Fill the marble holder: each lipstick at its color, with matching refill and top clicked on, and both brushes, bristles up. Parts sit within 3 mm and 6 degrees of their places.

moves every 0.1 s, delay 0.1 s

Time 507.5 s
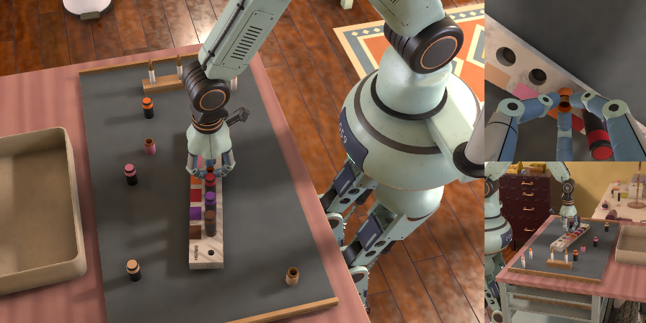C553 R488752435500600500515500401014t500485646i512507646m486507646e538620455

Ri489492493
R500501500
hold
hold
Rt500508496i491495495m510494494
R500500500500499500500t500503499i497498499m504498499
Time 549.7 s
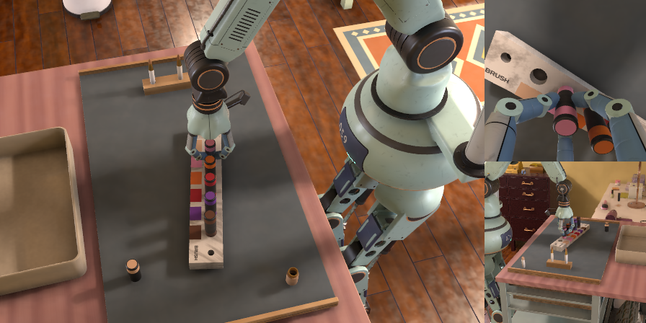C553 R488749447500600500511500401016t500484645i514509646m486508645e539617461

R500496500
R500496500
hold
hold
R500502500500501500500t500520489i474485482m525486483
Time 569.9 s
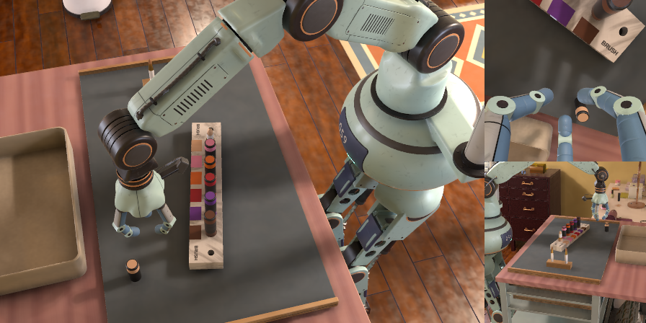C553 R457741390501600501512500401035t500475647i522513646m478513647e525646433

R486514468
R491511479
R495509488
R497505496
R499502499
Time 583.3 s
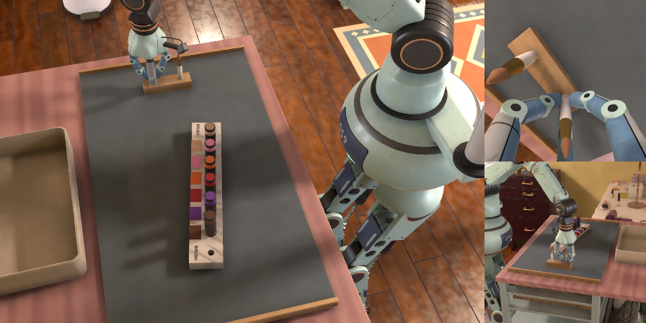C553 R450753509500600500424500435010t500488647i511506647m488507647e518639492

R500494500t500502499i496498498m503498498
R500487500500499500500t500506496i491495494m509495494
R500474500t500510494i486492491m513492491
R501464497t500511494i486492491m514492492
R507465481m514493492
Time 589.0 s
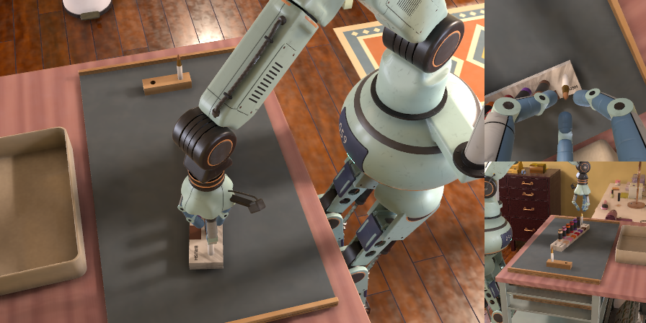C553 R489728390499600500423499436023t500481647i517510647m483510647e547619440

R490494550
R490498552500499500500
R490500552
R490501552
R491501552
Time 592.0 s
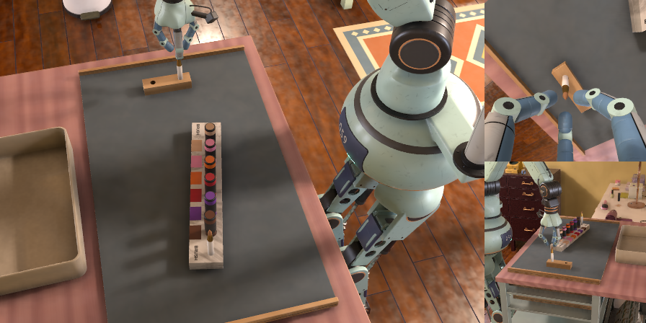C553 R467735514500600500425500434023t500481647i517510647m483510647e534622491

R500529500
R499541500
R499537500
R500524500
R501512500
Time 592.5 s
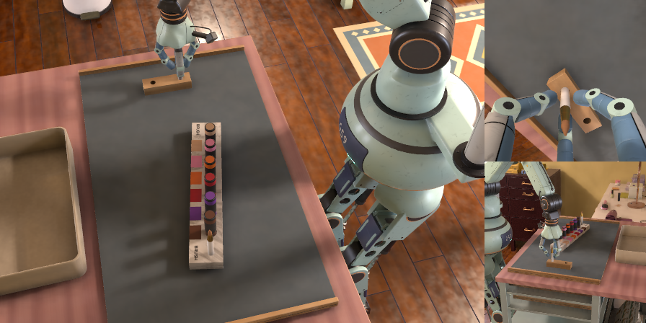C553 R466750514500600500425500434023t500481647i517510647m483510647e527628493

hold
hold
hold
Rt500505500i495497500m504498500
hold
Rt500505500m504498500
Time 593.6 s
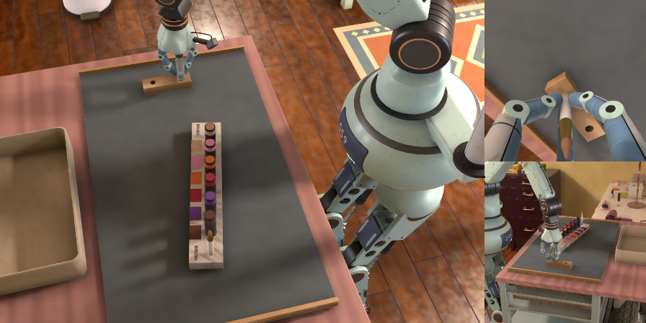C553 R467753513500600500425500434009t500488648i511507648m488506648e527629493

R500478500500493500500t500509494i488492491m512493492
R501469498500487500500t500512494i486491491m514492491
R506467487500484500500m514493492
R512471474500484500500t500509496i489493494m511494494
R516480464500483500500t500507497i491494495m509495495
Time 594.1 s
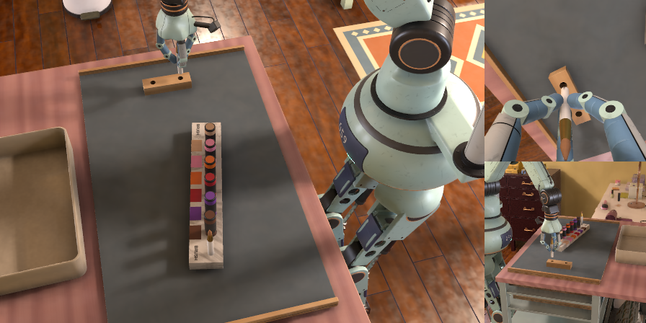C553 R468741511500600500436500423007t500489646i510506646m489506646e532622491

R519491457500483499500
R520500455500483499500
R521504455500483500500t500508496i489494494m510495495
R521507456499484500500i490495494m509495495
R520510457499484499500
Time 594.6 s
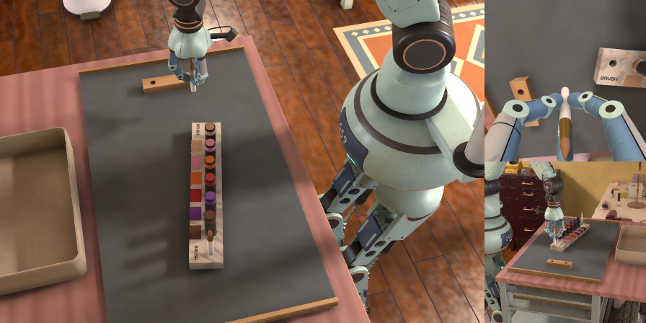C553 R479737486499600501467500406007t500488647i510506647m489506646e542613478

R517513463500483499500
R513514470500484500500i491494495
R509513481499491500500
R505511490
hold
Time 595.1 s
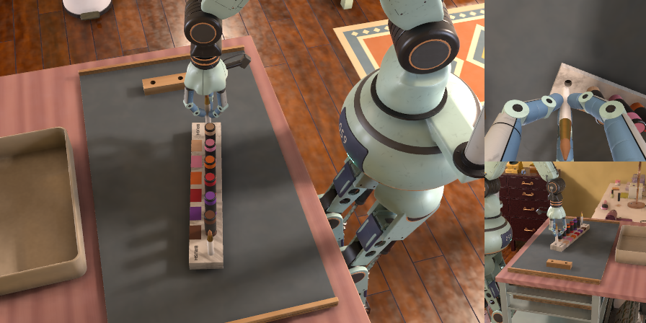C553 R486743470500600500490500400007t500489646i510506647m489506646e542614472

hold
hold
hold
R501502502
R501504503
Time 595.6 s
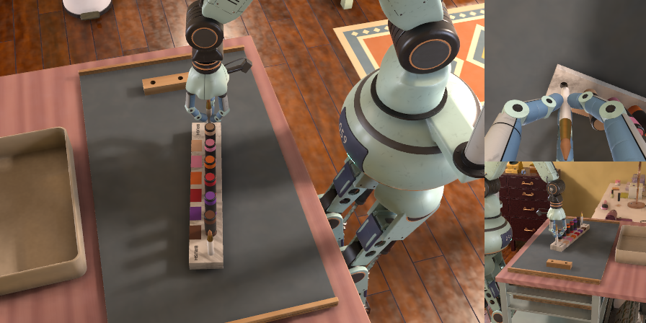C553 R487745470500600500490500400007t500489646i510506647m489506646e541614472

R501505502
R501505500
R500506500
R500508500
R500508500
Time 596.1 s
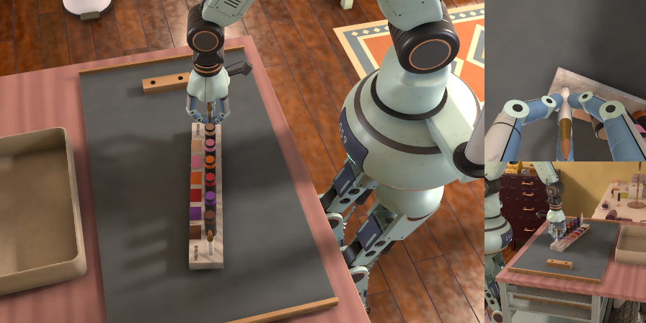C553 R487748470500600500490500400007t500489646i510506647m489506646e539615472

R500507500
R500505500
R500503500
R500502500
hold
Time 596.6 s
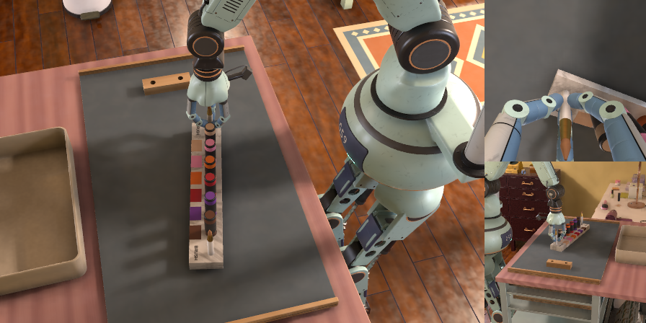C553 R487750470500600500490500400007t500489646i510506647m489506646e538617472

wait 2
Rt500504498i495497497m505498497
R500500500500501500500t500500501i499500500m501500500
Rt500498500i502501500m498501500
R500499500t500496500i504502500m496502500
R500495500500499500500t500489499i510505499m491505499
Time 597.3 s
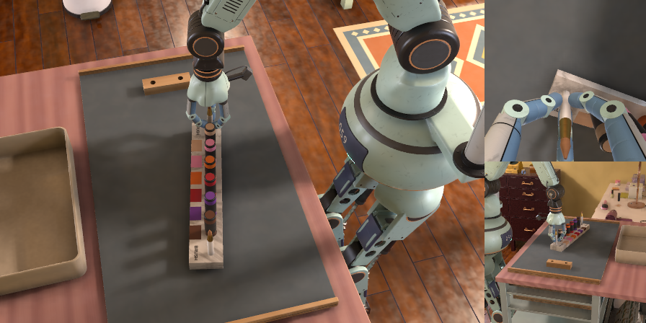C553 R487750470500600500489500401012t500486647i512507647m487507647e538617472

R500489500t500485500i513508500m487507500
R500478500t500488500i511506500m490506500
R500467500t500494500i506504500
R501458500i502501500
R503453500
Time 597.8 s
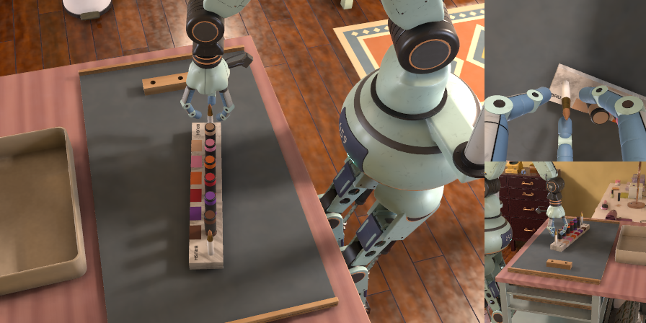C553 R487736470500600500490500400040t500472647i524514647m476514646e547610472

R514455501
R526461501
R534465502
R538470502
R537476502
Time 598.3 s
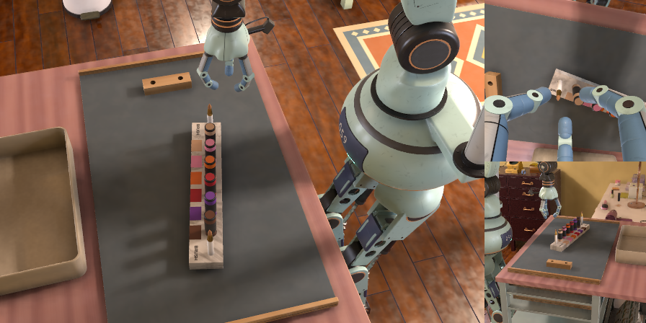C553 R501715471499600500490500401040t500472647i524514647m475514646e571600473

R532483502
R522491501
R513498501
R506501500
hold
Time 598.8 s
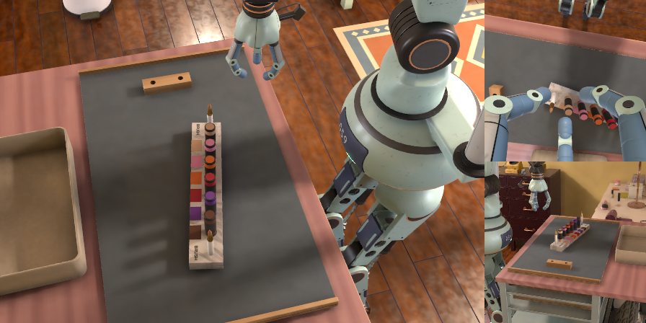C553 R512710472500600500490500401040t500472647i524514647m475514646e584598474

R500500500
hold
hold
hold
hold
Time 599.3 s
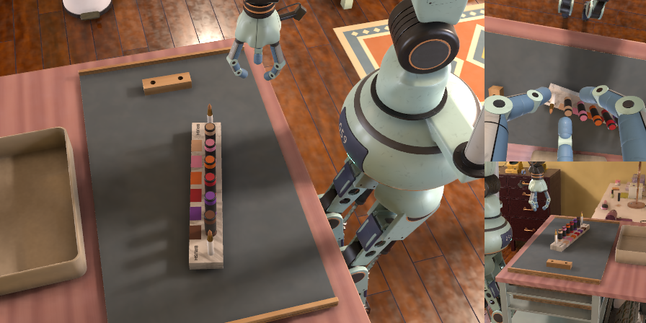C553 R512710472500600500490500401040t500472647i524514647m475514646e583598474

hold
hold
hold
hold
hold
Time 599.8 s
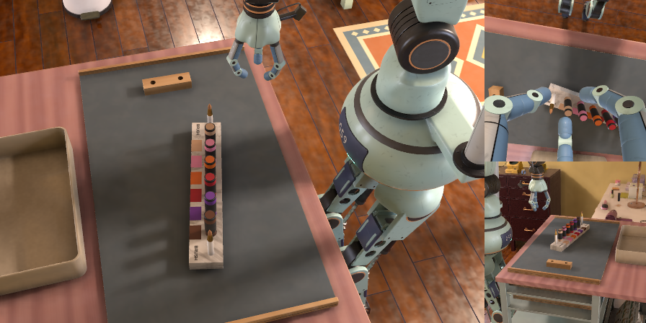C553 R512710472500600500490500401040t500472647i524514647m475514646e583598474

done
